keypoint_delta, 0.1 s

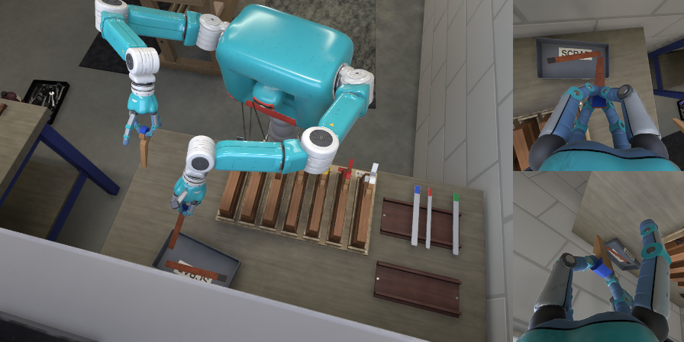R -394 836 535, -23 83 -50, 91 0 -42, 11, tips 0 -11 121, 75 0 122, 0 13 121, -75 0 122. L -260 885 305, -38 85 -36, -83 -49 -28, 0, tips 0 7 121, 7 0 123, 0 -6 123, -5 0 123. Base. Camera 1126, -6 90 43, 100 7 0

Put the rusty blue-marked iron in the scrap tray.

R500500500510500496490500505t500526480i500500500m500460459r500500500 L476510470493501512493502513t500478483i461497457m500540448r542498441 B500500500
